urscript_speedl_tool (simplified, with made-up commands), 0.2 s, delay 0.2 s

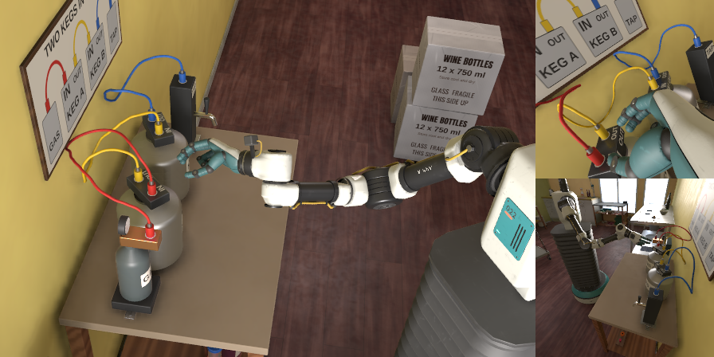R -123 1100 1197, -88 38 -29, -35 -10 93, 37, tips 15 21 124, 24 73 125, 6 73 125, -10 40 66, -22 39 59. Base. Camera 2163, 5 69 73, 100 -7 0

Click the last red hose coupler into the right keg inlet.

speedl(in_tool([-0.047, -0.024, -0.049, 0.09, -0.11, 0.01]), a=5)
rq_move(156)
set_thumb([0.000, 0.000, 0.000])
set_index([0.000, 0.000, 0.000])
set_middle([0.000, 0.000, 0.000])
set_ring([0.000, 0.000, 0.000])
set_little([0.000, 0.000, 0.000])
set_base([0.000, 0.000, 0.00])
